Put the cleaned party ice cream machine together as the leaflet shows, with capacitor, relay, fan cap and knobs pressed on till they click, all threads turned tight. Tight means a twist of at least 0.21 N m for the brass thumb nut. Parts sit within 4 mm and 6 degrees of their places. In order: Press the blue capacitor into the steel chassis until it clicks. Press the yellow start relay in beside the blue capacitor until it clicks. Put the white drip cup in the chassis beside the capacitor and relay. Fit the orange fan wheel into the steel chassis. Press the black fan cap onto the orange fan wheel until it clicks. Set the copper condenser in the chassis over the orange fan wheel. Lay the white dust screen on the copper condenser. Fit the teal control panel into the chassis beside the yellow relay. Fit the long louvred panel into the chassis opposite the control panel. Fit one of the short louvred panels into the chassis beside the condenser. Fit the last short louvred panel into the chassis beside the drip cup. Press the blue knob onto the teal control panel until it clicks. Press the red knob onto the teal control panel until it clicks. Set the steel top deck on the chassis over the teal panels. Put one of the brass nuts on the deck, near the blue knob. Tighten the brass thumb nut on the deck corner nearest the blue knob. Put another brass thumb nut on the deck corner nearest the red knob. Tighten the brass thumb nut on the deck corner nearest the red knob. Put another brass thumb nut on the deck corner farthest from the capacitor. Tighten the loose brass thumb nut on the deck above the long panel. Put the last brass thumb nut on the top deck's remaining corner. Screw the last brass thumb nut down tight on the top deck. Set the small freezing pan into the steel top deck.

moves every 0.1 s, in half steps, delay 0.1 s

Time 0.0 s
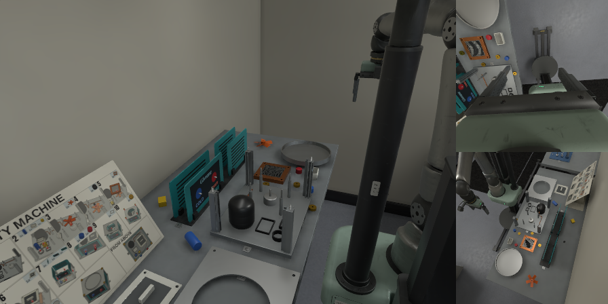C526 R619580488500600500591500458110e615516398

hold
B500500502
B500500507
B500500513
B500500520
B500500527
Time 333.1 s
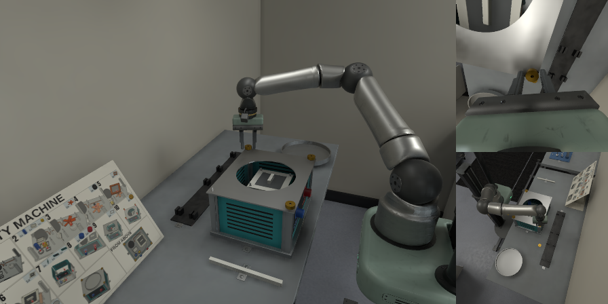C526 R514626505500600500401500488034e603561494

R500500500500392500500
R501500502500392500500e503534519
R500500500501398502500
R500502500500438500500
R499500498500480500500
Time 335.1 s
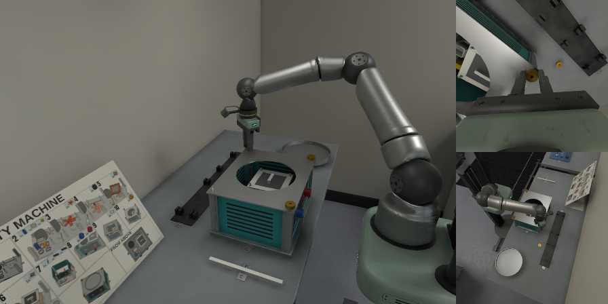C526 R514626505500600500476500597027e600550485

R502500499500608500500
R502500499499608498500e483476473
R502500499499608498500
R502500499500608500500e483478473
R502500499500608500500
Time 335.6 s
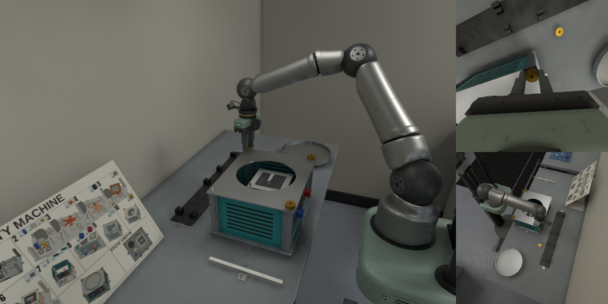C526 R514626505500600500579500562026e596542475

R502500499499608498500
R502500499499610498500e482486475
R500500500500608500500
R500500500500608500500
R500500500500610500500e482488475
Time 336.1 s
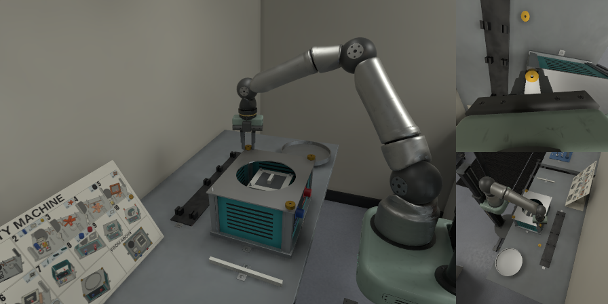C526 R514626505500600500596500473026e592538469

R500500500500610500500
R500500500499608498500
R500500500499600498500e485492481
R500498500500560500500
R500498500500520500500
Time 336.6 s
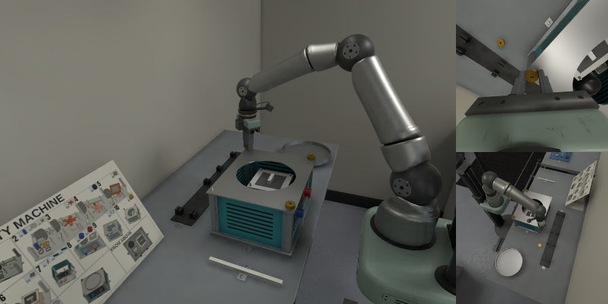C526 R514626505500600500529500404026e587535462

hold
hold
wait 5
R500498500500454500510
R500498500500404500508e517506520
R502498499500390500500
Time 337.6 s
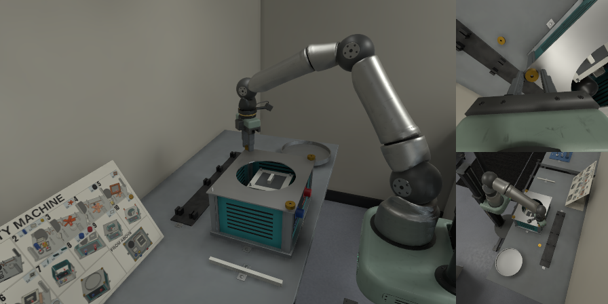C526 R514626505500600500560500420036e588536464

R502502499500390500500
R500502500500388500500e519514528
R500500500500388500500
R501500502500388500500e520518530
R499500498500388500500
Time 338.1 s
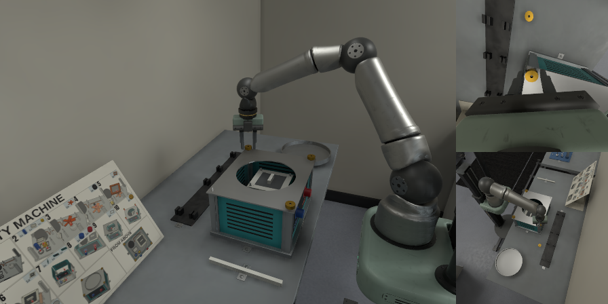C526 R514626505500600500599500515034e593539472

R500500500500388500500
R500500500500388500500e519522531
R500502500499388498500
R501502502500388500500
R500500500500388500500e519526531
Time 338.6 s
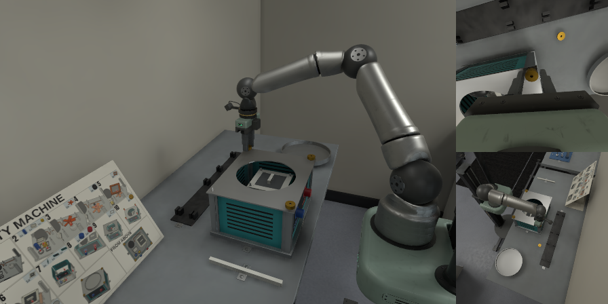C526 R514626505500600500543500590034e597544478

R500500500500388500500
R500500500500388500500e514532531
R499500498500388500500
R501500502500388500500
R500500500500388500500e510532528
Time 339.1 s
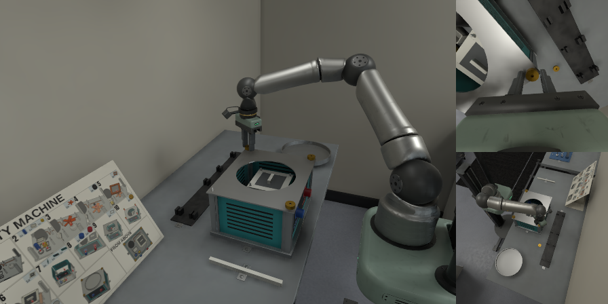C526 R514626505500600500432500573034e602553488

R502500499500388500500
R501502502500388500500e509536525
R499502498500388500500
R500500500500390500500e505534522
R500500500500390500500
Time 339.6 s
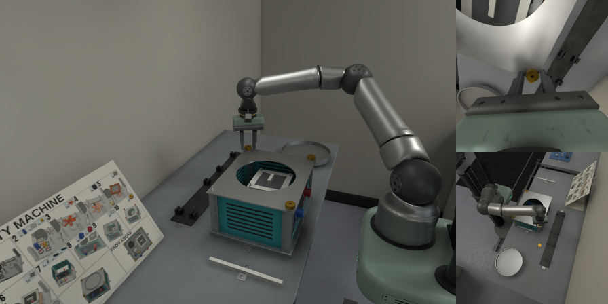C526 R514626505500600500403500474034e604563495

R500502500500388500500e503534519
R500500500500386500500
R500500500500396500500e503530514
R500500500500436500500
R500502500500478500500
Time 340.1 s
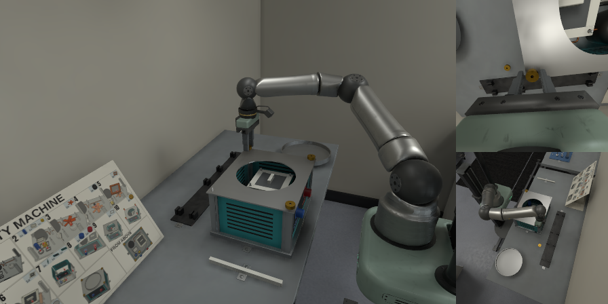C526 R514626505500600500460500408034e604570498

hold
hold
hold
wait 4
R500500500500546500466
R500502500500594500500e501476488
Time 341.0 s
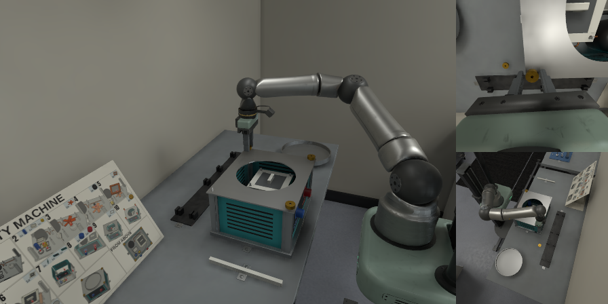C526 R514626505500600500459500409032e604569498

R501500502500608500500
R501500502500608500500e498470483
R501500502500610500500
R501500502500610500500e497468481
R501500502502610499500
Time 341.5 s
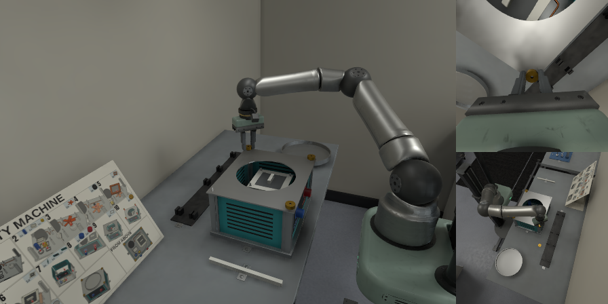C526 R514626505500600499401500489025e604561494

R502500504502608499500e492466477
R504500503500608500500
R504500503499610498500e491468475
R504500503501610497500
R504500503501608497500e488470473
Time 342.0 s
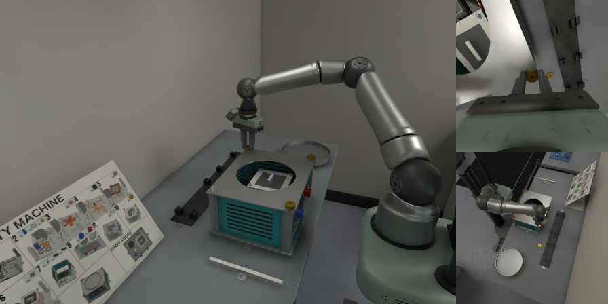C526 R514626505499600500441500581025e601552487

R504500500499608498500
R504500500499610498500
R504500500499610498500e485474472
R504500500499608498500
R504500500499608498500e483478473
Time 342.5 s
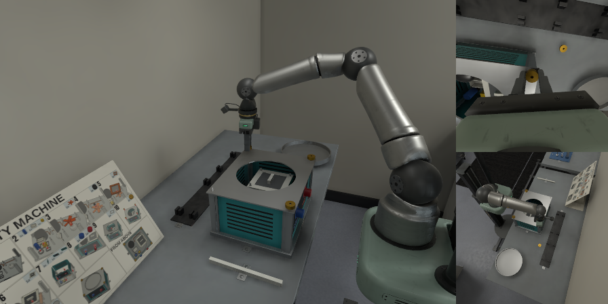C526 R513626505499600500531500595025e598545480

R504500500499610498500
R504500498499610498500e483480473
R504500498499610498500
R504500498499610498500
R502500499500612500500e484486474
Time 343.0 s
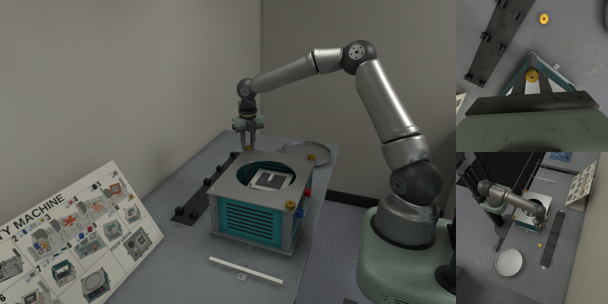C526 R514626505500600500598500522025e594540472

R501500502500612500500
R503500501500612500500
R502500499500612500500
R501500497500602500500e485490481
R502500499500564500500
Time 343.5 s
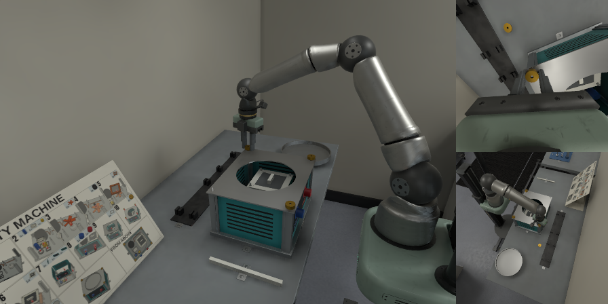C526 R514626505500600500560500420028e588535464

R502500499500524500500
hold
hold
R500500500500530500500
R500500500500556500500
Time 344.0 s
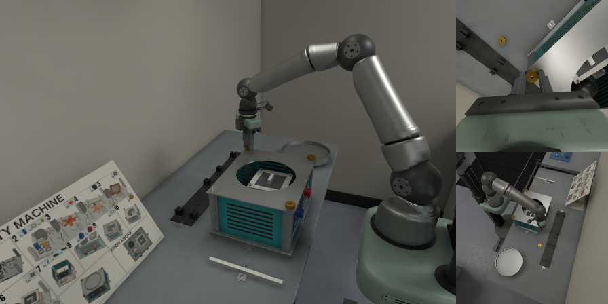C526 R514626505500600500543500410027e588535463

R499500498500540500500
hold
hold
R500500500500504500513
hold
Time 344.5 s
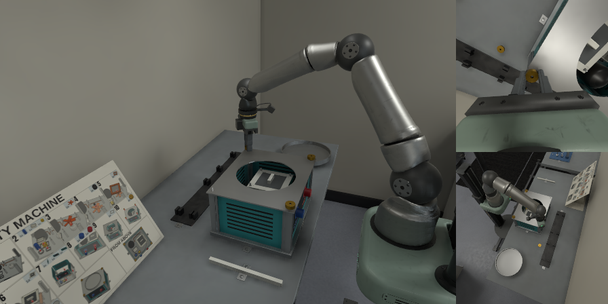C526 R514626505500600500518500402025e586535461

hold
hold
R500498500
R500490500
R500480500
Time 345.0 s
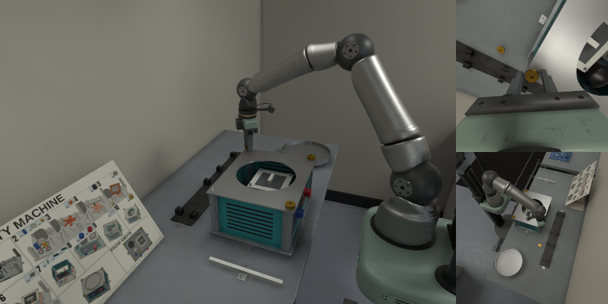C526 R514625505500600500516500401038e586534461

R500478500
R500480500
R500488500
hold
R500500500
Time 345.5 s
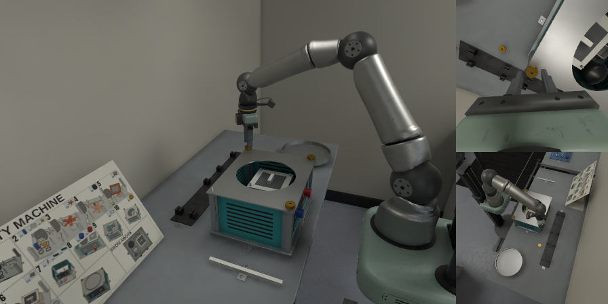C526 R514621505500600500516500401038e587533460

hold
R501498502500498500505
R500486509500494500500
R502474521500488500500
R506472558500472500500e504520534
R510482596500458500500e501540558
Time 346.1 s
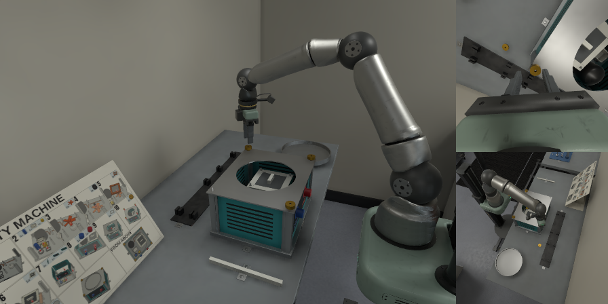C526 R514617509500600501525501403043e587533460

R512514609497444499500e494556571
R509550599500434500500e492566574
R506590576500430500500
R505616547500432500500
R501622524501442502500
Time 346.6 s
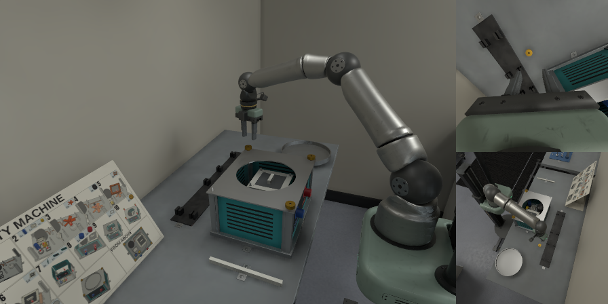C526 R517630534500600499574499433043e586549479

R501616511501456502500e499548537
R502592504500472500500e497540529
R500564500502486499500e496526518
R499538498
R499522498
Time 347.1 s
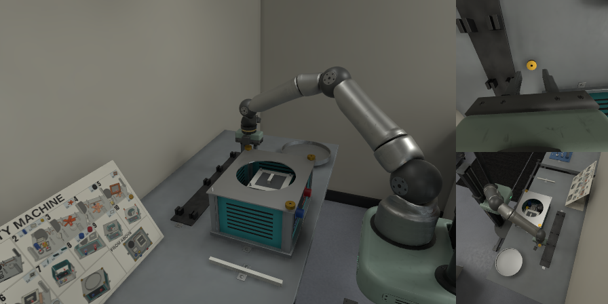C526 R517656536501600500591499458043e585562488

R500510500
hold
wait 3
R500506500
R498516501498500501500
R498530501
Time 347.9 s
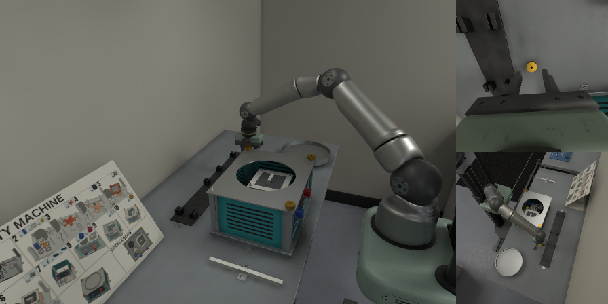C526 R517658536500600500591500458043e584563489

R500540500
R499540498
R500538500
R500528500
R500516500
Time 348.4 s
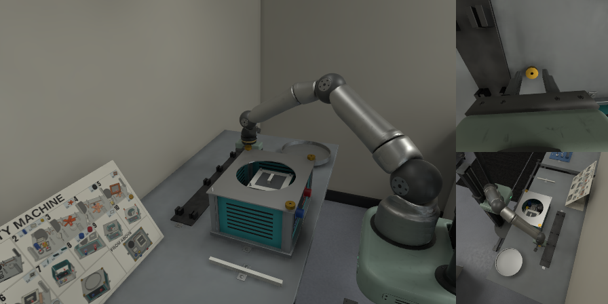C526 R516667536500600499591500458043e582567491

R500508500
hold
hold
hold
R500498500501500502460
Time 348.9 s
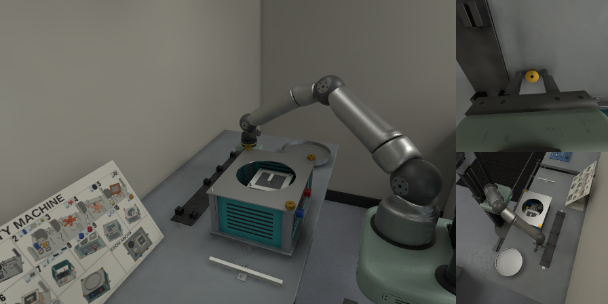C526 R516670536500600499591500458043e582568491

R500500500500500500460
R500500500500500500474
hold
R500492500
R500476500
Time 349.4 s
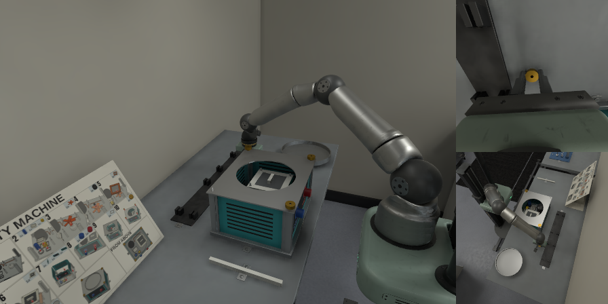C526 R516669536500600500591500458025e582568491

R500450500
R500418500e515466485
R497392495500498500500e518456479
R495378487500496500500e515448469
R490376473500486500500e511446465
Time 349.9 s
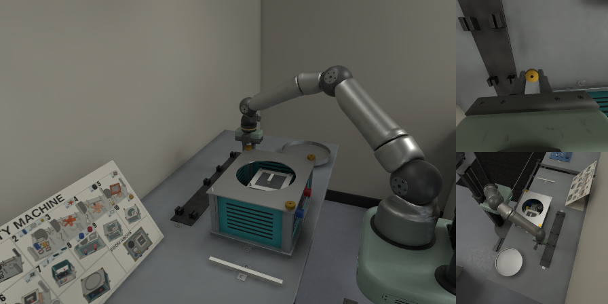C526 R516649535499600500591501459025e585560487

R487380457499472498500e511448465
R477390440499460498500e508452464
R471404423500452500500e505456459
R467422407500446500500e503460458
R462438393499444498500e499464460
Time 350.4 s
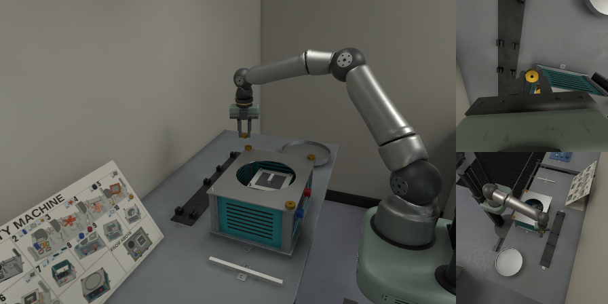C526 R510617516499600500600501498025e589543474

R458458386499446498500e494470463
R457476380500448500500e490476464
R456488378500452500500e486482469
R455494377498454501500
R456500378497456499500
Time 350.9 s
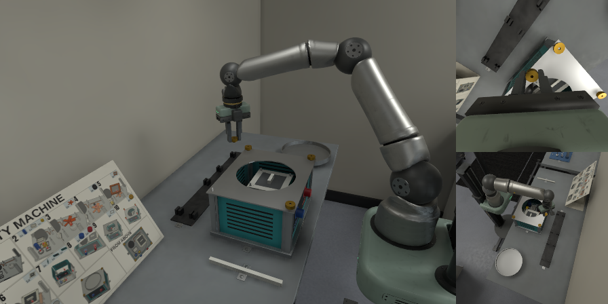C526 R498610483500600500589500546025e586537464

R456502378499458498500
R453504378500460500500e464502478
R456506378500462500500e461508482
R458512382500464500500e457512479
R459520388500468500500e454516477
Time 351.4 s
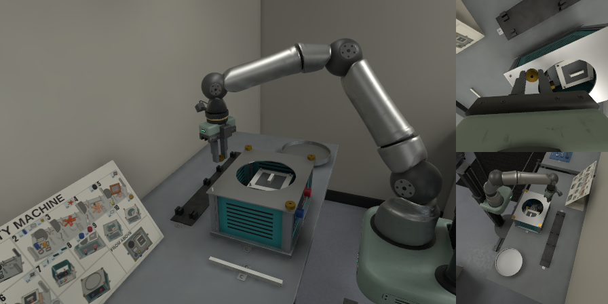C526 R486612449501600501565499576025e575538457

R470530417498478501500e460516485
R485538458498490501500e476514497
R496538488
R499528498
R500514500
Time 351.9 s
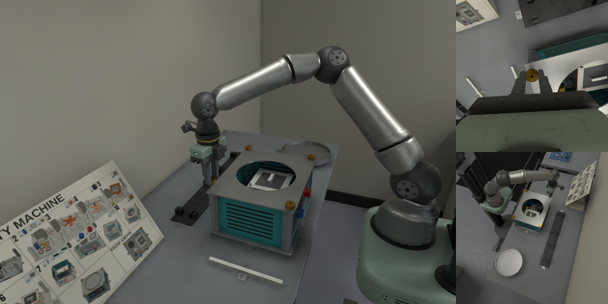C526 R482621437500600500557500582025e568541456

hold
hold
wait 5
R500506500
R499512503501500502500
R499514503
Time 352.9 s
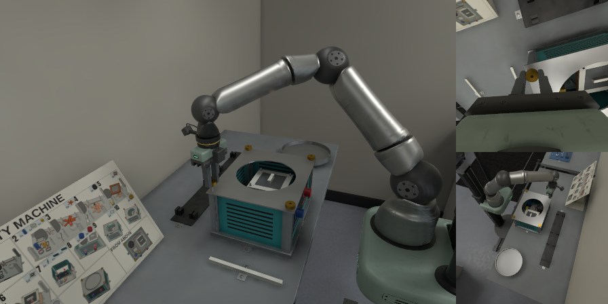C526 R482622437500600500557500582025e568542456

R500512500
R499508498
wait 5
R500502500
R499496498
hold
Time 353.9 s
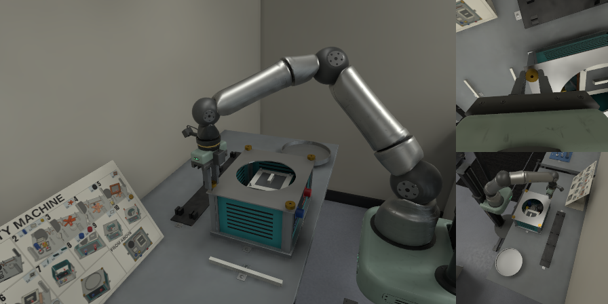C526 R482623437500600500557500582025e568542456

R501498497
hold
R500504500
R500506500
R500508500
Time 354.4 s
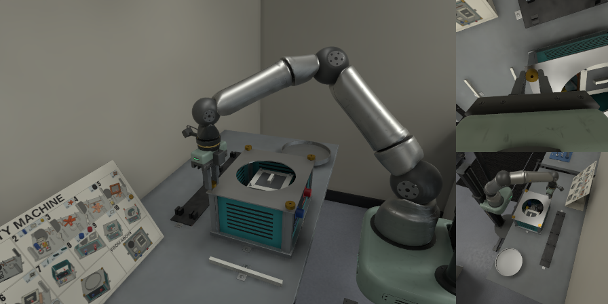C526 R482624437499600500557500582025e568542456

hold
hold
hold
R500504500
R500510500500506500500
R500508500500540500500
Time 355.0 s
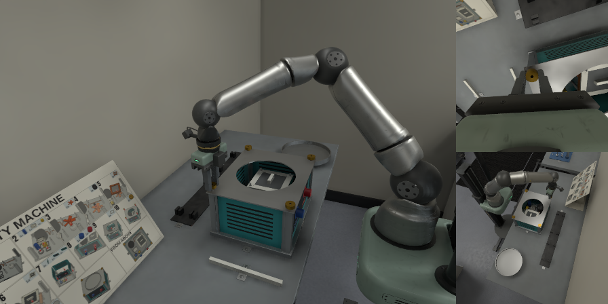C526 R482625437500600500558500582025e568542456

R500502500500574500500e499490480
R500502500500590500500
R500502500500594500500
R500502500500594500500e498486474
R500502500500594500500
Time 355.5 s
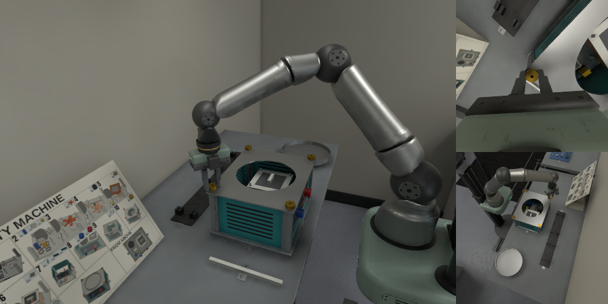C526 R482625437500600500595500530025e567539450

R500502500500594500500
R500502500500594500500e499490476
R500502500500592500500
R500502500500586500500
R500502500500554500500
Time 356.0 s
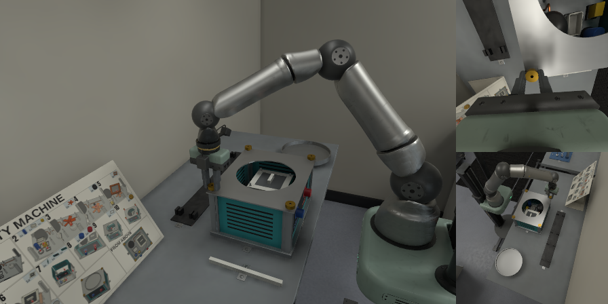C526 R482625437500600500578500437025e567535442

hold
hold
hold
R500502500500452500510e500506518
R500502500500402500509
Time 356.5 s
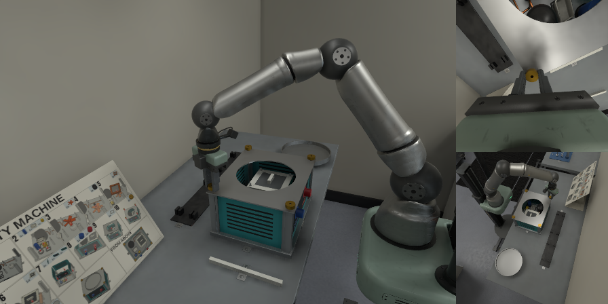C526 R482625437500600500566500425025e567535441

R500502500500386500500
R499500498500386500500e503516535
R500500500500388500500
R499500503500390500500
R500500500500390500500e501518536
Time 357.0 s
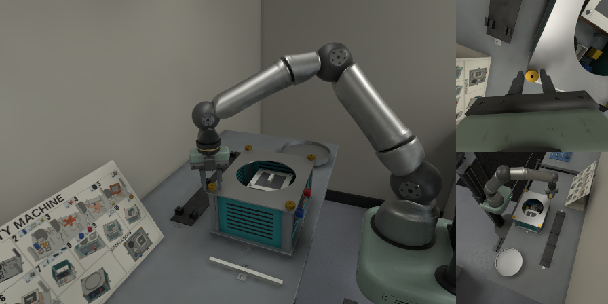C526 R482626437500600500596500528034e567539451

R499500498500388500500
R500500500500388500500e499524537
R501500497500388500500
R501502502500388500500
R500500500500388500500e495530537
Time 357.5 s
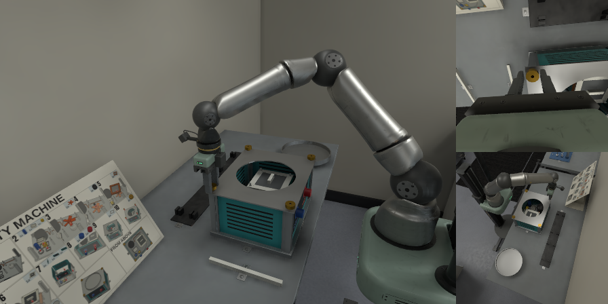C526 R482626437499600500531500595034e567544459

R500500500500388500500
R499502503500390500500e493534533
R500500500502388499500
R500500500500388500500e493534529
R501500497500388500500
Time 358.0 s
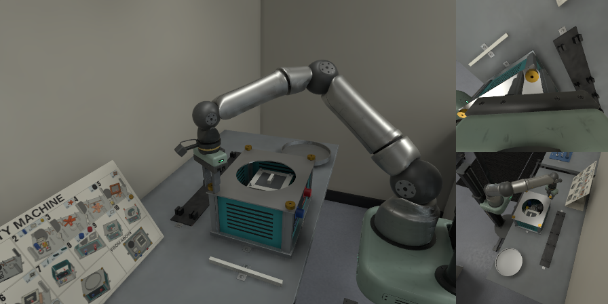C526 R482626437500600500431500572034e566553468

R500502500500390500500e493536526
R500500500500388500500
R500500500500388500500e492536523
R500500500500388500500
R500502500500388500500e491534518
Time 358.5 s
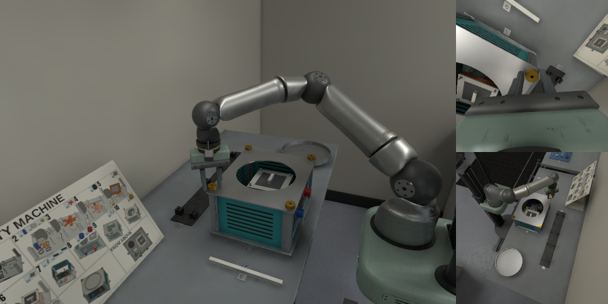C526 R482625436500600499407500463034e564564476

R500500500500390500500
R500500500500396500500e493530513
R500500500500436500500
R500502500500480500500
hold
